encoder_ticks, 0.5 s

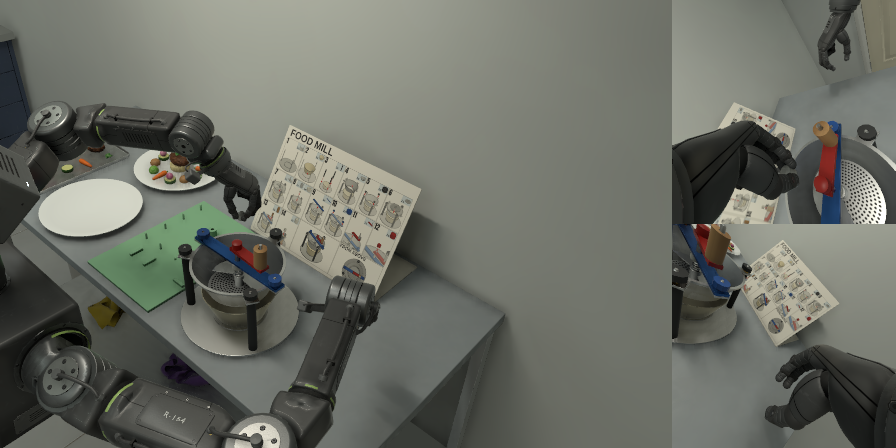R joints 118 79 -111 103 98 -58 -2, 514 -362 186, 0 1 -100, 90 43 0, 30, tips 12 18 105, 20 60 106, 6 60 106, -8 34 55, -18 33 50. L joints 113 20 -92 87 97 -66 26, 536 -42 280, -4 3 -100, -71 70 5, 6, tips 13 -27 104, 19 -43 105, 5 -49 106, -8 -36 47, -18 -35 43. Torso joints 721. Base. Camera -152 -850 1063, 62 50 -60, 66 -75 5
3395,2941,785,3222,3165,1385,2029,30,12,18,105,20,60,106,6,60,106,-8,34,55,-18,33,50,3330,2275,1007,3037,3148,1298,2341,6,13,-27,104,19,-43,105,5,-49,106,-8,-36,47,-18,-35,43,721,0,0,2048

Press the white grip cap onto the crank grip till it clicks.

3396,2940,785,3223,3165,1385,2032,30,12,17,105,20,60,106,6,60,106,-8,34,54,-18,33,50,3343,2137,1001,2950,3142,1305,2396,0,13,-38,101,19,-41,104,5,-40,102,-8,-36,47,-18,-35,43,720,0,0,2048
